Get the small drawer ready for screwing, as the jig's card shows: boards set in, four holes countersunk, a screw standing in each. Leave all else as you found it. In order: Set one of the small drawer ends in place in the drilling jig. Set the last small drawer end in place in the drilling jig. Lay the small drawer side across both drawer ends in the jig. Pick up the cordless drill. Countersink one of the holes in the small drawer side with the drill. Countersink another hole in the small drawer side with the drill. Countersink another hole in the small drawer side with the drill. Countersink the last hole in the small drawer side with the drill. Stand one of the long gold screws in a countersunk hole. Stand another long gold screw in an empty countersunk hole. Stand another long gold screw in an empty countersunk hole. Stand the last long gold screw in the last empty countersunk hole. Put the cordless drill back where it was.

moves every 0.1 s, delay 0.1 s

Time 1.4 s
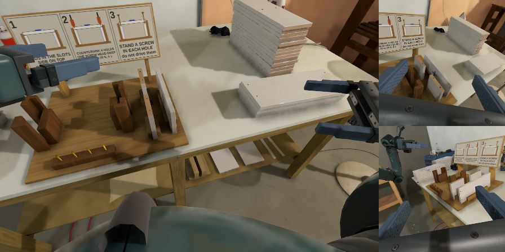C548 R558559318403507522522498597110e619580235 L451538325540531587591498459110e391583256 E486548

hold
E495491
E483472
E471453
E468449
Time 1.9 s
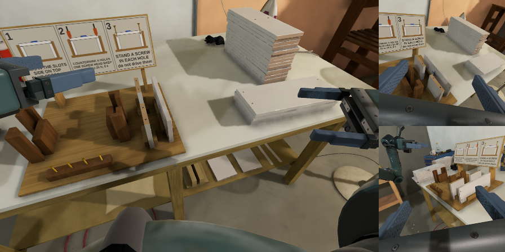C542 R553560320402507517517498599110e618581241 L446540321535531589593498464110e390584248 E483543

E478464
hold
hold
hold
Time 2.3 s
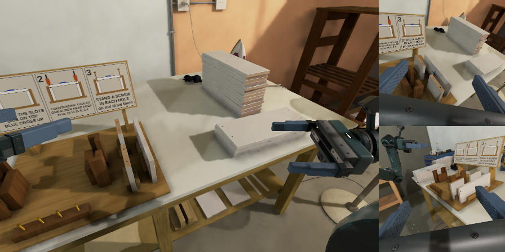C535 R546563322401507509509498600110e617584249 L439543315528531591596498472110e389587239 E478536

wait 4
B501503500
B503509501
B505515502
B506520503
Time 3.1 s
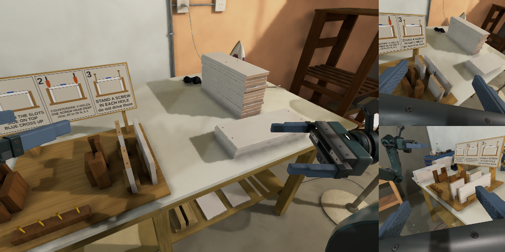C535 R546563322401507509509498600110e616584249 L439543315528531591596498472110e387587238 E478536

B507524504
B509529505
B510532505
B511534505
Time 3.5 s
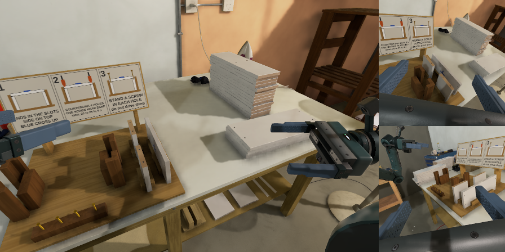C535 R546563322401507509509498600110e615584249 L439543315528531591596498472110e386587238 E478536

B511535505
B511535505
B510534505
B510533505
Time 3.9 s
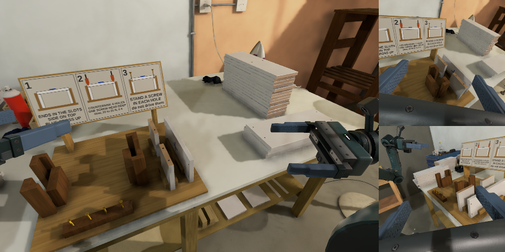C535 R546563322401507509509498600110e615584249 L439543315528531591596498472110e387587238 E478536

B509530505
B508527504
B507522503
B506518502
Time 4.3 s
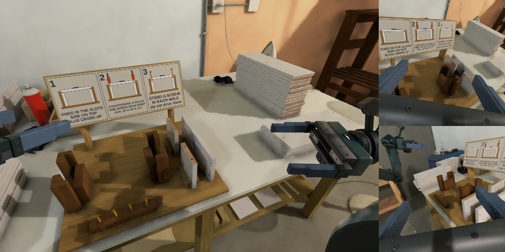C535 R546563322401507509509498600110e616584249 L439543315528531591596498472110e388587238 E478536

B504512502
B502507501
hold
hold
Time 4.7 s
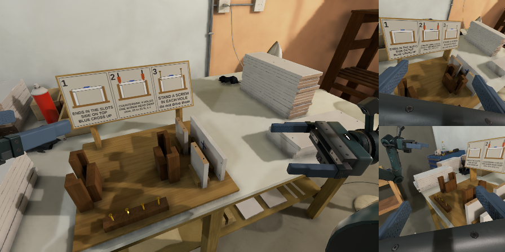C535 R546563322401507509509498600110e617584249 L439543315528531591596498472110e389587239 E478536

hold
hold
hold
R497503501497499502460 L498500500
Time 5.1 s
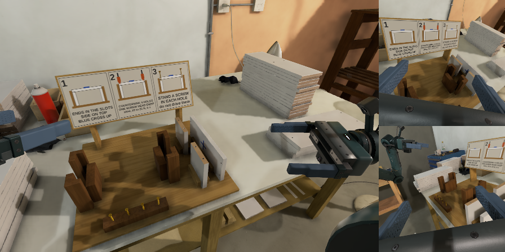C535 R546563322401507509509498600110e617584249 L439543315528531591596498472110e389587239 E478536

R494506502494497503460 L496500499500499500500
R490508503491495505460 L494500499500498500500
R486510504488493506460 L493500499500498500500
R484513506486493506460 L492500499500498500500
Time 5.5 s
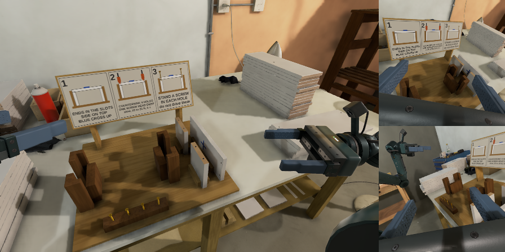C535 R542566323400501501501512599082e617584253 L436543315526530592596498474110e388587237 E478536

R482513508485493505463 L491500499500497500500
R480514509484492504500 L489499498500497500500
R479514511484492501500 L487499498500497500500
R477513515485493496500 L486500498500496500500
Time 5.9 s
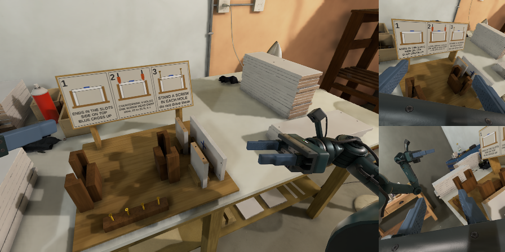C535 R533572327401494490488535593046e618582265 L432543314522531593598498478110e387587234 E478536

R476511517488494491500 L485500497500495500500
R478508518492496486500 L484500497500495500500
R481506518495499483500 L483499496500496500500
R483505517498501481500 L483499496500496500500
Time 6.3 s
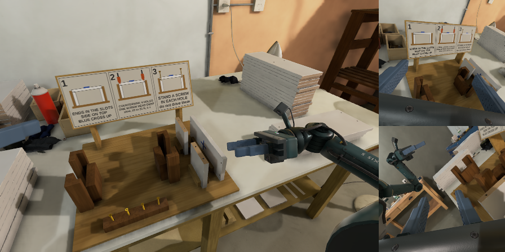C535 R523576335402510483490550586045e619572282 L425542313515531594599498485110e385586230 E478536

R484503515500503481500 L483500496500495500500
R485502513501505482500 L483500496500495500500
R487502512501506483500 L483500495500495500500
R488502512502506483500 L483499495500495500500
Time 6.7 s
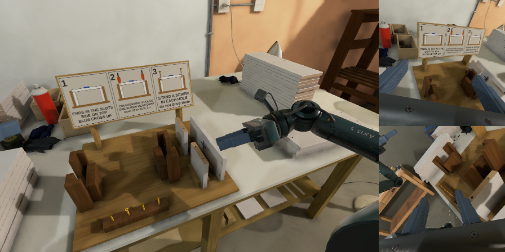C535 R517578340408537488509550586045e618562292 L417542311508531595600498492110e384586225 E478536

R488501511503507483500 L484500495500495500500
R489501509503509484500 L484500495500495500500
R491502508503511485500 L484500494500495500500
R493502507503513487500 L484500494500495500500
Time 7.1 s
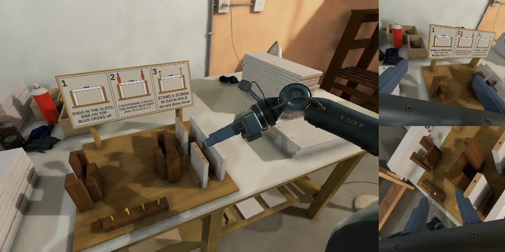C535 R512579345419559502531541586045e615560298 L410542308501531595600498500110e383586221 E478536

R494503506502514488500 L484500494500495500500
R496503505502514488500 L484501493500495500500
R496503504502514489500 L484501493500495500500
R497503504503515489500 L484500493500495500500
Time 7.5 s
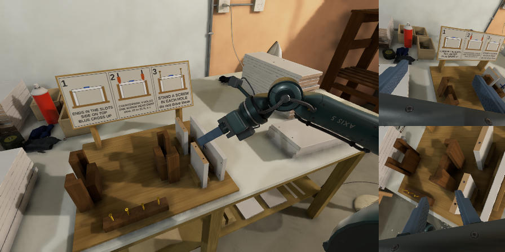C535 R510580347433572520555530578045e611560303 L403542305494530595600497507110e383587216 E478536

R498504504503515490500 L485500494500495500500
R499504503503516491500 L487501494500495500500
R499503503503516491500 L488501494500496500500
R499502503503516491500 L489500495500497500500
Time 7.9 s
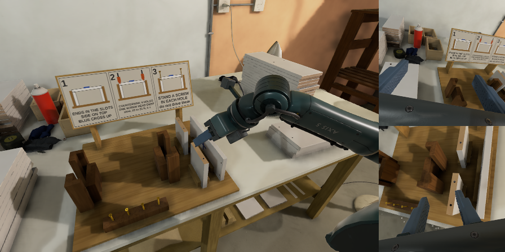C535 R509581348451579537575516564045e604563309 L397543302488530594599497514110e383587213 E478536

R500503502502516491500 L491501496500497500500
R500504501502515492500 L492501496500497500500
R500503500502513493500 L494500497500498500500
R501502500502511495500 L495500498500498500500
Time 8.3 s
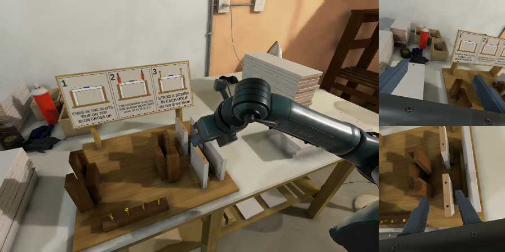C535 R509583349471582549589504546045e595566316 L393543301484530594598497518110e384588211 E478536

R501502500502509496500 L496500498
R500501500501505497500
L499500500
R500500500500500500500
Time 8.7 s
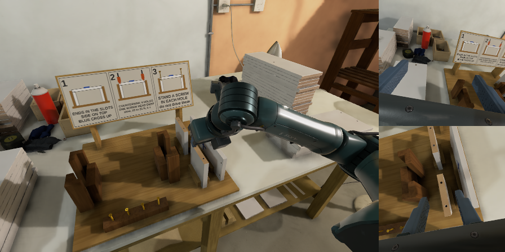C535 R509583349478582553593500538045e591567318 L392543300483531594598497519110e384588211 E478536

L500500500
R500502500
R499508502
R499515504
R498523506
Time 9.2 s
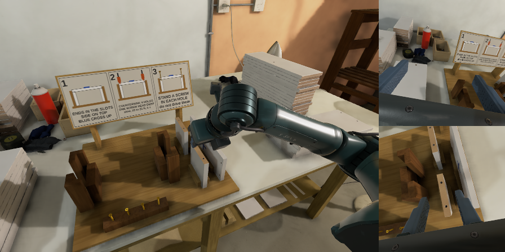C535 R509585350478582553593500538045e591568317 L392543300483530594598497519110e384588210 E478536

R497528507
R497528508
R497525509500499499500
R496519508
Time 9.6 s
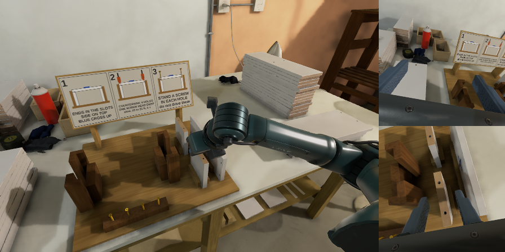C535 R508597353478582553592500538045e591572315 L392543300483531594598497519110e384588210 E478536

R496514507
R498507505
R500502502
hold
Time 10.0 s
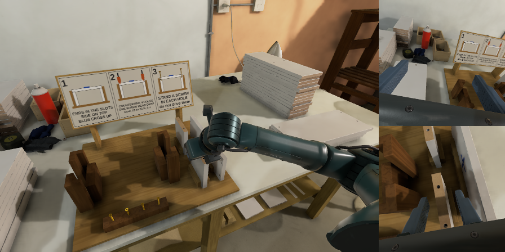C535 R506602356478582553592499539045e591574315 L392543300483530594598497519110e384588210 E478536

R500500500500500500460
R500500500500500500460
R500500500500500500460
R500500500500500500467
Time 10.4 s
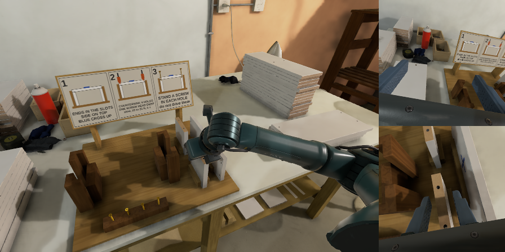C535 R506602356478582553592499539029e591574315 L392543300483530594598497519110e384588210 E478536

hold
hold
hold
hold
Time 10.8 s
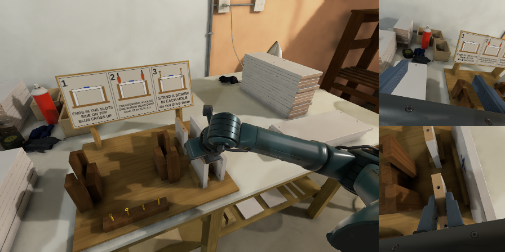C535 R506602356478582553592499539014e591574315 L392543300483530594598497519110e384588211 E478536

R500490500
R500479500
R500467500
R500458499
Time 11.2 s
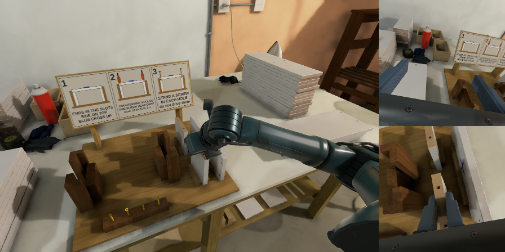C535 R506594356479582553592499539014e589571317 L392543300483530594598497519110e384588210 E478536

R499452499500500501500
R498450499
R492453499e481478517
R482459497e478470519
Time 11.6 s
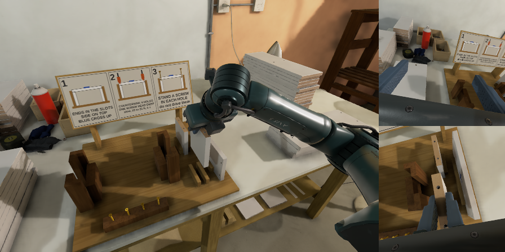C535 R505573355478582553592500539014e583563323 L392543300483530594598497519110e384588211 E478536

R467476494e473468519
R455491492e465472517
R450499492e457482515 Le500501502
R449500491e454486511
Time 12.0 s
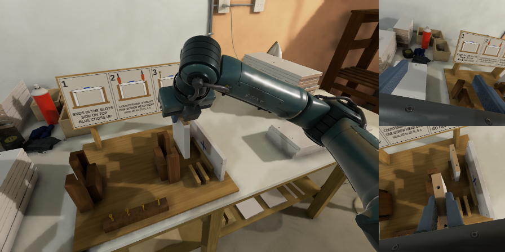C535 R487567352478582553592499539014e568551331 L392543300483530594598498519110e384589211 E478536

R450501491e456485508
R450500491e453486504
R450500491
R449499491
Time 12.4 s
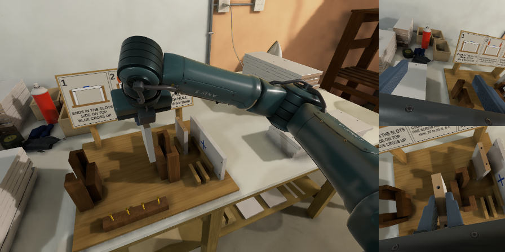C535 R465566348479582553592499539014e547546333 L392543300483531594598497519110e384588211 E478536

R449501490
R450500491
R450500491
R450500491
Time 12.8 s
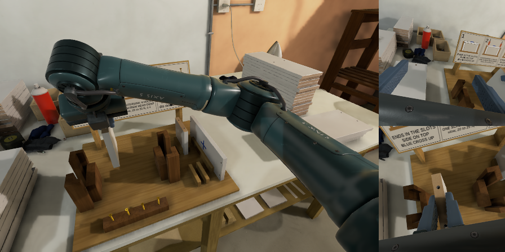C535 R443567344479582553592499539014e526543328 L392543300483531594598497519110e384588211 E478536

R451501491
R456503492
R469508495
R483512498
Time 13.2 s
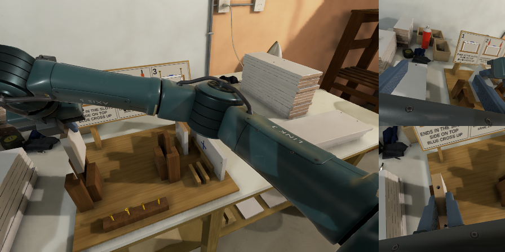C535 R425569340479582553592499539014e509541320 L392543300483530594598497519110e384588211 E478536

R494509500
hold
R500500500
hold
R500501500
R500504500
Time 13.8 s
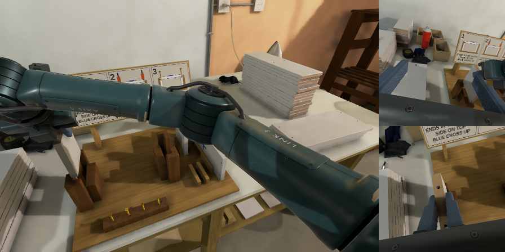C535 R423571340478582553592500539014e508542319 L392543300483530594598497519110e384588211 E478536

R500507500
R500511500
R500514500
R500520501
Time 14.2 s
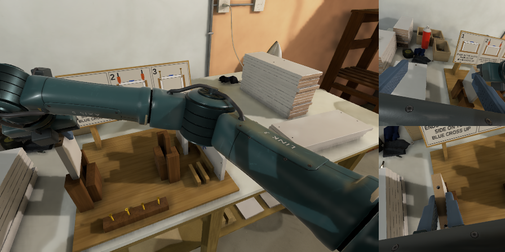C535 R423575340478582553592500539014e508544319 L392543300483530594598497519110e384588211 E478536

R500526500
R500531500
R500531500
R500532500
